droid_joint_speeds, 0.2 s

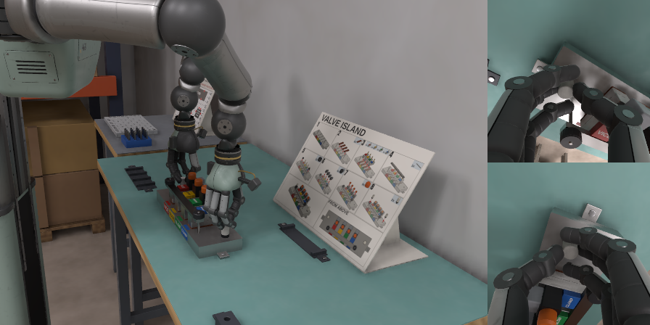R joints 91 32 -119 108 -62 -8 -62, 459 -161 72, 0 0 -100, -70 -72 0, 13, tips 0 -14 144, 23 1 141, 0 16 147, -23 -1 141. L joints 89 28 -120 124 -65 -18 -40, 353 127 70, 0 1 -100, 74 -68 -1, 12, tips 0 12 143, 23 2 141, 0 -18 147, -23 1 141. Torso joints 871. Base. Camera 398 -1098 534, 10 94 -32, 100 -9 4

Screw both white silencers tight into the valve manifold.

[-0.21, 0.10, 0.31, -0.03, -0.22, -0.11, 2.17, 1.00, 0.000, 0.000, 0.000, 0.000, 0.000, 0.000, 0.000, 0.000, 0.000, 0.000, 0.000, 0.000, 0.19, -0.12, -0.20, 0.05, 0.17, 0.04, -2.02, 1.00, 0.000, 0.000, 0.000, 0.000, 0.000, 0.000, 0.000, 0.000, 0.000, 0.000, 0.000, 0.000, -0.005, 0.000, 0.000, 0.00]
